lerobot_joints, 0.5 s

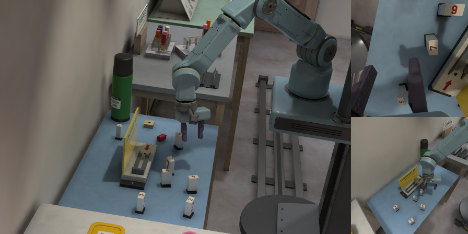R joints -49 53 -7 88 16 48 65, 443 446 136, -13 18 -98, 81 58 0, 46. Torso joints 526. Camera 281 2031 1053, 11 -88 -47, -98 -18 9
{"j1.pos": -49.3, "j2.pos": 52.6, "j3.pos": -6.7, "j4.pos": 88.3, "j5.pos": 15.7, "j6.pos": 47.5, "j7.pos": 65.5, "grip.pos": 64, "t1.pos": 526.4}

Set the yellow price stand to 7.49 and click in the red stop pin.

{"j1.pos": -46.1, "j2.pos": 56.9, "j3.pos": 1.4, "j4.pos": 79.1, "j5.pos": -6.0, "j6.pos": 59.3, "j7.pos": 31.1, "grip.pos": 64, "t1.pos": 526.3}
